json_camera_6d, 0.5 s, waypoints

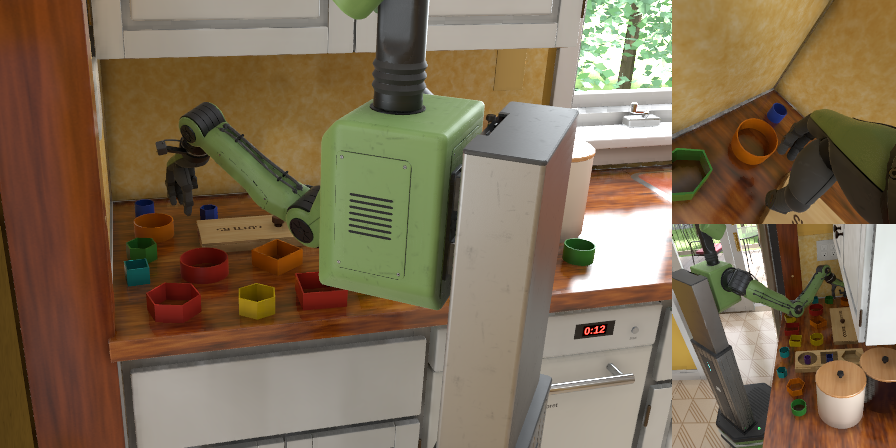R -318 -42 1659, -2 92 39, -47 -35 81, 49, tips 15 15 125, 24 78 125, 6 79 125, -10 40 66. Base. Camera 710, 2 -92 -39
{"arm": {"position": [-0.318, -0.042, 1.659], "rotation": [-0.881, 0.168, -0.443, -0.473, -0.352, 0.808], "gripper": 0.049, "thumb": [0.015, 0.015, 0.125], "index": [0.024, 0.078, 0.125], "middle": [0.006, 0.079, 0.125], "ring": [-0.010, 0.040, 0.066]}, "base": [0.000, 0.000, 0.000]}

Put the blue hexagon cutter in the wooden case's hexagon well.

{"arm": {"position": [-0.279, -0.089, 1.770], "rotation": [-0.966, 0.084, -0.243, -0.256, -0.388, 0.885], "gripper": 0.049, "thumb": [0.015, 0.015, 0.125], "index": [0.024, 0.079, 0.125], "middle": [0.006, 0.079, 0.125], "ring": [-0.010, 0.040, 0.066]}, "base": [0.000, 0.000, 0.000]}
